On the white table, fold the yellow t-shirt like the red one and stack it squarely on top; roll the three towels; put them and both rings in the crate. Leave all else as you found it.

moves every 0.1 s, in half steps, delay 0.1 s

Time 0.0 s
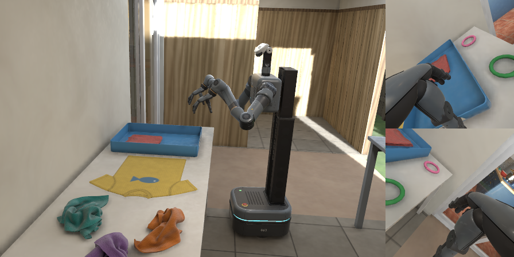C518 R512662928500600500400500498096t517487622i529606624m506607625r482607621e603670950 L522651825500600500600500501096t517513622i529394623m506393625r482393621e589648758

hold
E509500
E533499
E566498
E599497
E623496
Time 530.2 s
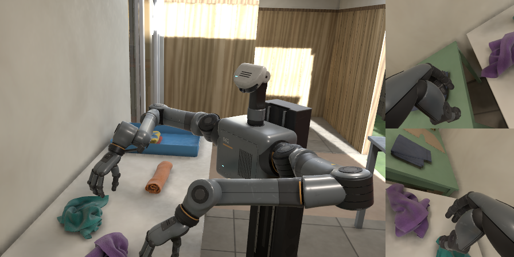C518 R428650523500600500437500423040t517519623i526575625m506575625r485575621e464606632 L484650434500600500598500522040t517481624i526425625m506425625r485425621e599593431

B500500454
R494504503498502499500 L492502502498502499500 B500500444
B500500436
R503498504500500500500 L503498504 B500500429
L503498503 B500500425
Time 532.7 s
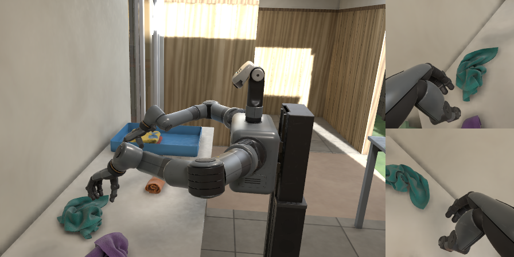C518 R432656617500600500400500495042t517517623i526576625m506576625r485576621e525613680 L425655522493600502590507458039t517481624i526426625m506425625r485425621e511597443

R456542467500530500500t500498500i500502500m500502500r500502500 L491532529506492513500m500501500
R456542467500530502500 L491534529506492513500
R454544465500530502500t500498500m500502500r500502500 L489536529506494513500t500499500i500501500
R452544465500530500500 L489536529506494513500
R452542465500530500500t500498500i500501500r500502500 L489534529506494513500m500501500r500501500
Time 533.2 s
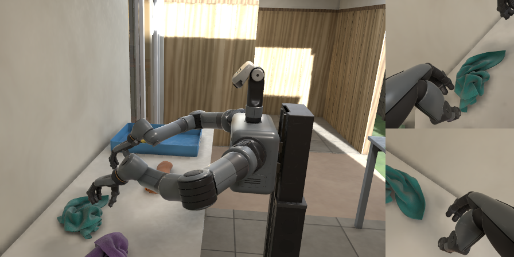C518 R420667608500600500403500523047t516515623i526578625m506579625r485579621e509624668 L422664530481598506591520464038t517481624i526426625m506426625r485426621e506607445

R454542467500530500500 L491534529506494513500
R458542468500530502500 L491536529506494513500
R471540475500520502500e470510451 L490538523505494511500
R484538484500510500500e485510470 L490540515503496512500e492540515
R491538489500506500500e494514479 L489542513503496512500
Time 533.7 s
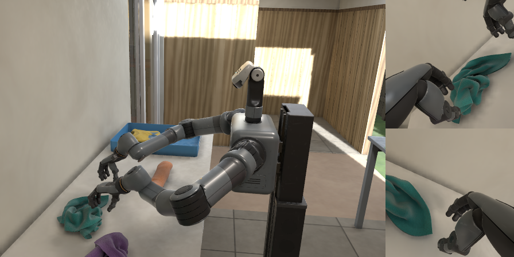C518 R409678600500600500411500546049t516514623i526579625m506580625r484580621e498630651 L419673537471595509590531471037t517480624i526427625m506427625r485427621e502620449

R493540491500506500500 L489542513503498512500
R491538489500506502500 L489542511503498510500
R491538489500506502500 L491542509503498510500
R495534492 L493532507503498506500
R500530498 L492522505
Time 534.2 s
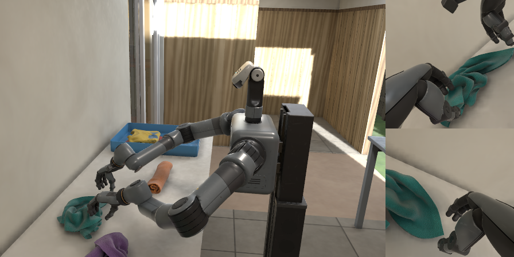C518 R406689596500600500415500552049t516514623i526579625m506580625r484580621e496634644 L415685541460591511587541475037t517480624i526427625m506427625r485427621e501632453

R502528500 L492516505
R500530500 L494520503
R500530500 L494520503
R500526500 L494518501
R500516500 L496510500
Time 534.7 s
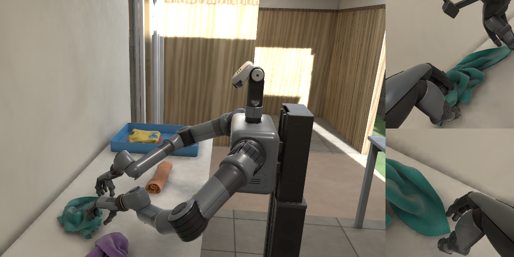C518 R406697596500600501415500553049t516514623i526579625m506580625r484580621e496637642 L413691542460591512587542475037t517480624i526427625m506427625r485427621e501636456

hold
Ri500501500
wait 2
Ri500501499
R500502500
L498500500
hold
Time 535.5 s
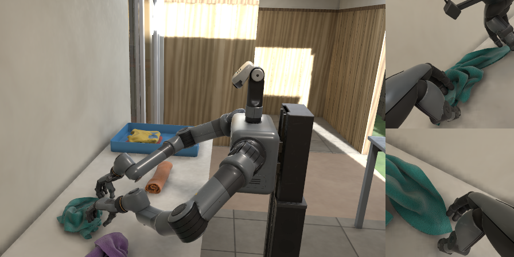C518 R406699596500600500415499553050t516513623i527580624m506580625r484580621e497638642 L412692542460591512587542475037t517480624i526427625m506427625r485427621e501637456

hold
hold
R500484498500494500500t501502500i500500501m500499500r500496500 L504488498500500498500i500501500
R501466494500486500500t501507499i500497500m500497499r501494500e498478518 L506478495497500494500t500499500
R503456494498482500500t500503500i500496500r500497500 L508474495497500492500
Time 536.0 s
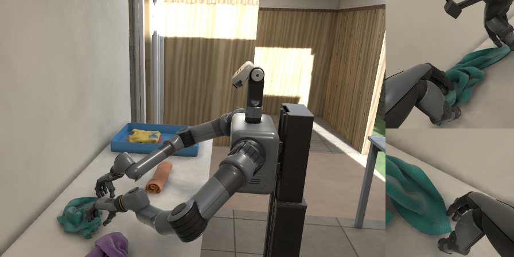C518 R405697596500600500413499550049t517514623i527581625m506579625r485578621e497638642 L413690542461591512588541475036t517480624i526427625m506427625r485427621e501636456

R505458493500482498500t500508500i500495500m500497500r500496500 L510476495497500492500m500501500r500501500e493466491
R503458494500484498500t500500501i500499500r500499500 L508476495497500492500
R503460492500482500500t500503500i500499500r500496500 L505476493497500492500
R501472488500476502500t500508499i500495500m500497500r500501500 L503484488499498492500
R502486480500470502500t500499500i500498500m500499500r500501500 L496492484499498494500t500499500i500501500
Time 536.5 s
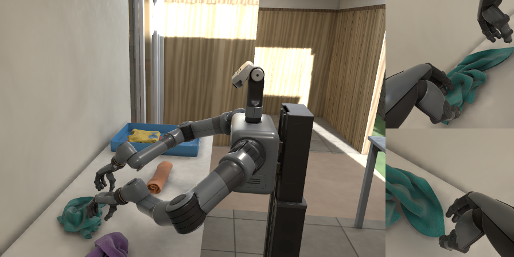C518 R406687594500600500407500537040t517520624i526576624m506576625r485574621e497632648 L415685540467594509590535474035t517479624i526428625m506428625r485428621e499628454

R501494476498468502500t500497500 L494498485497498494500
R501494474498468502500i500501500r500499500 L492500483497498492500
R501494474500466502500t500498500r500499500 L492498485499498492500
R501494476500466502500i500501500 L492498485499498494500
R502494478498468502500t500501500i500499500m500499500e501490508 L494498483497496494500
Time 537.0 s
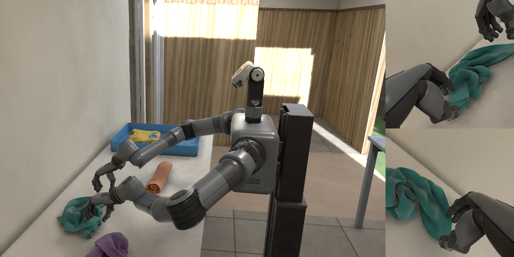C518 R407684587498600500400498504038t517519623i526574624m506574625r485574621e498631650 L413684536473596508593528476034t517478624i526428625m506428625r485428621e499625453

R501492476498468504500t500500501i500501500m500499500e499486508 L494498483497496494500
R501494476498468504500t500504500i500498500 L494498483499498494500
R501496476500466502500t500501500m500499500r500499500 L494500483499498492500r500501500
R501494476500466502500 L492498485497498492500
R501492476498468502500m500499500 L492498485497498494500
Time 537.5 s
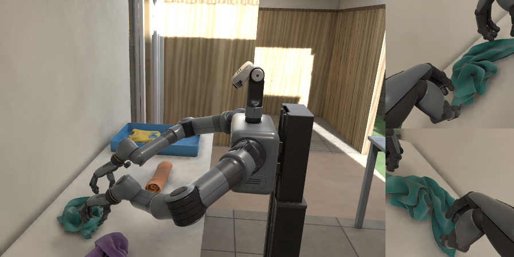C518 R407683580496600498404495474035t517521624i526573624m506573625r485573621e498628652 L412684531479598505595522478034t517478624i526428625m506428625r485428621e499622452

R501494476498468502500 L494500483497498494500
R501494476500468502500i500501500r500499500 L494498483499498492500
R501494474500466502500t500501500i500499500 L492498483499498492500
R499494476498468504500 L492500485497496494500
R498506482496472504500i500499500 L493508489497498494500
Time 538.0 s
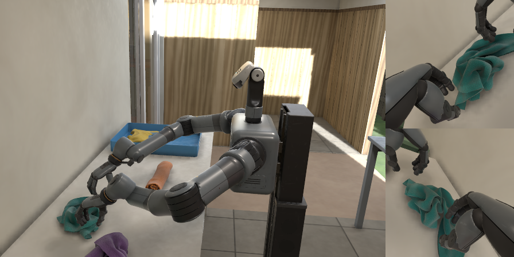C518 R407681573494600497416493446035t517521624i526572624m506573625r485572621e496625651 L410683526485599503597515479034t517478624i526428625m506428625r485429621e498619452

R498520486496474504500 L491514493499498494500
R497526488496474504500 L491520493500498496500
R497528488496476504500e495500489 L491522493500498496500
R497526488494476505500 L491520493500498496500
R497526490494476505500 L491518495500500496500
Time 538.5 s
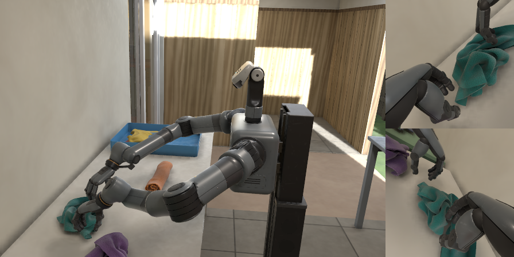C518 R406687570492599492432488427034t517522624i526572624m506572625r485572621e495626648 L407688524490599502598510481034t517478624i526428625m506428625r485429621e497620453

R499528494 L496522496e491504509
R500528498 L498524498
R500530498500498500500 L500524500
R500530498 L502526500
R500528500498500502500 L500526500
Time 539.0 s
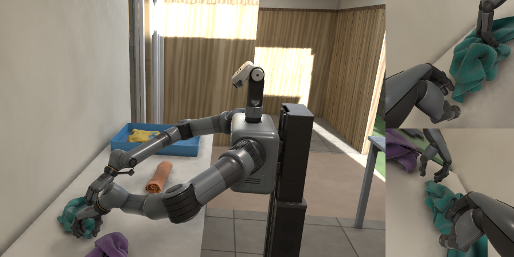C518 R406695568491599488440485422034t517522624i526572624m506572625r485572621e494629645 L407694524491600502598509481034t517478624i526428625m506428625r485429621e496621455

R500526500 L500524500
R500518500 L500516502
L500506500
Ri500501501
hold
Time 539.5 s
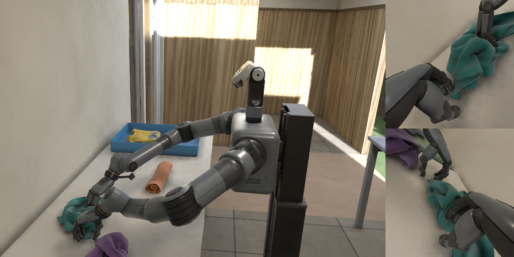C518 R406698568490599487439484422034t517522624i526572624m506572624r485572621e495631644 L407698524491600502598509481034t517478624i526428625m506428625r485429621e495624456

Lt500499500
Ri500499500r500498500 L500504500
Rt500505499i500497499m500499500r501494500 L501500506t500499499i500501499
Rt500502500i500497500m500498500r500498500 L499496510t500498500i500502500r500502500
R498506500t500504499i500497499m500499500r500495500 L500498514t500499500i500502500m500502500r500501500
Rt501510498i499493499m500497500 L499502512t500498500i500502500m500503500r500502500
R500504500498500502500t500502500i500497500m500496500r500499500 L499504506500500502500t500497500m500502500r501506500
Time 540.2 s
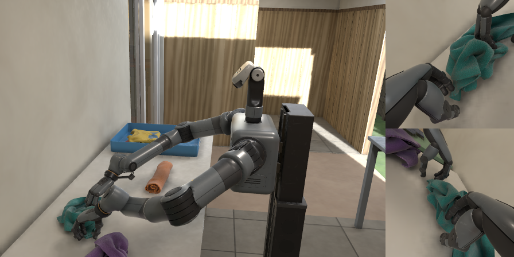C518 R406698568490599487440484422029t517524623i526569625m506570624r486568621e495632643 L407697525491600502598509481031t517477624i526430625m506429625r485430621e495624457

R500504500496500502500t500505500i500497500m500499500r500498500 L498504502t501490498i500505499m500503499
R500504500496500502500t499497501i500500501m500499500r500499500 L498504502500500502500t500499500i500501500m500501500r500503500
R498504500t500501500i500498500r500497500 Lt501491498i500506499m500504499r500503500
Rt501512497i499492498m500495499r500496500 Lt500502501i500500501m500501501r500499500
Rt500500501i500499500m500497501r500501500 Lt500496500i500502500m500501500r500502500
